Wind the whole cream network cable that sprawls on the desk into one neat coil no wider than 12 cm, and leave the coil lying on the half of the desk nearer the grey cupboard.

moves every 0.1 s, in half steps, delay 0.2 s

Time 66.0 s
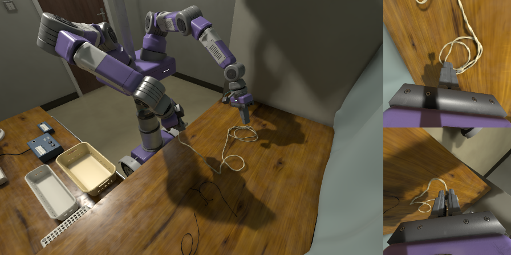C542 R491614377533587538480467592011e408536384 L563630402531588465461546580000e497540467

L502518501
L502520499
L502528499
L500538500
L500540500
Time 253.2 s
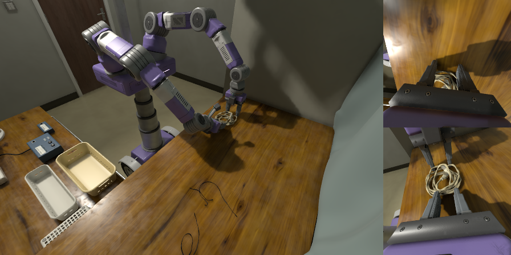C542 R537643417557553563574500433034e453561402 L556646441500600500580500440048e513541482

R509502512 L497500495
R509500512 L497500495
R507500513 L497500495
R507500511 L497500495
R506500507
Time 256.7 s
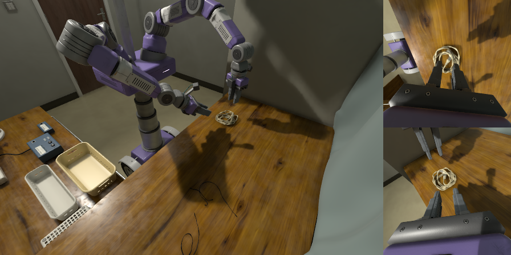C542 R519624416577556530536501407030e419540385 L552621434500600500554501416019e509526484

R527574534498522494500 L547530498500532500500
R528566528499518496500 L543534497498532501500
R530548519 L541538498498530499500
R526528512 L533550500499522498500
R514512505 L516566500
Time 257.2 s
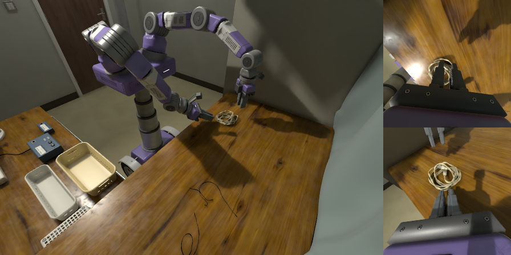C542 R527641425583553518521500402010e443545395 L564629434499600500528500404018e514542483

R502504499 L504572499500502500500
L499560498
R504500501 L496540499
R514498505 L486518495
R520498505 L480504493
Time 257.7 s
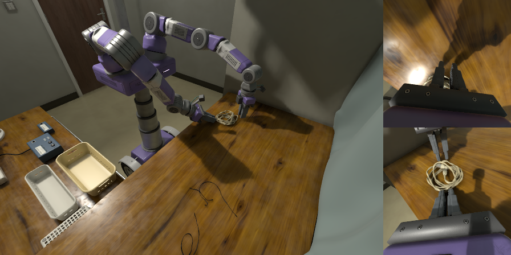C542 R529643426583553517521499402010e446548397 L567645434499600500521500402018e514562481

R520500505 L478498495
R519500503 L481500497
R517500504 L483500496
R513500503 L485500498
hold
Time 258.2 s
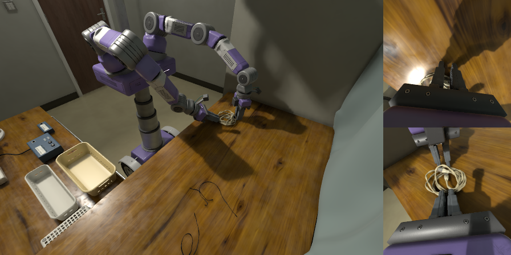C542 R534643427583553517521499402010e449549399 L562647433500600500521500402018e514557481

R502500501
hold
hold
hold
R493500498 L506500500
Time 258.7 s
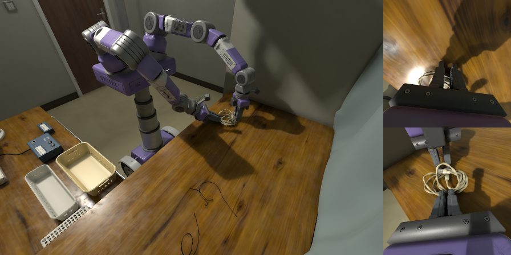C542 R535643427583553517521499402010e450549399 L560646433500600500521500402018e514554481

R487500497 L515500502
R480498495 L522500505
R474494494500500500506 L524498506500500500506
R467484492 L524488506
R462470489500500500540 L520474505500500500540
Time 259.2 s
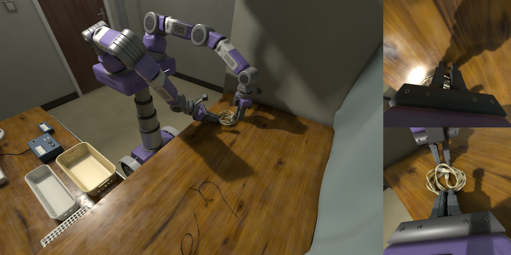C542 R532643427583553517521499402010e448549398 L564646433500600500521500402018e514558481

R462450481501498504540e458446482 L511446501500500500540
R466434474500494506540e446434481 L499422498500500500532
R467426467498492509529e441426486 L485414498499496498500
R467426467498492509500e435432488 L471424501500490500500
R467426467498492509500e426444486 L451440502500480500500
